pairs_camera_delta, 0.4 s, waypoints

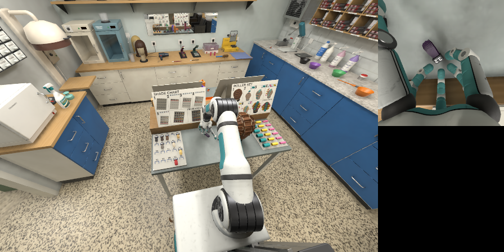R 141 50 1125, 0 67 74, -69 -54 49, 93, tips 0 -119 127, 25 -8 147, 13 18 146, -13 18 147, -25 -8 147. Base. Head -11 48. Camera 906, 0 -67 -75

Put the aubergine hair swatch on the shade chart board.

position x=+4 y=+9 z=+13 rotation rx=+0.1 ry=+0.0 rz=+0.0 grip=+1 thumb thumb_x=+0 thumb_y=+0 thumb_z=+0 index index_x=+0 index_y=+0 index_z=+0 middle middle_x=+0 middle_y=+1 middle_z=+1 ring ring_x=+0 ring_y=+0 ring_z=+0 little little_x=+0 little_y=+0 little_z=+0 | base forward=+0 left=+0 turn_left=+0.0
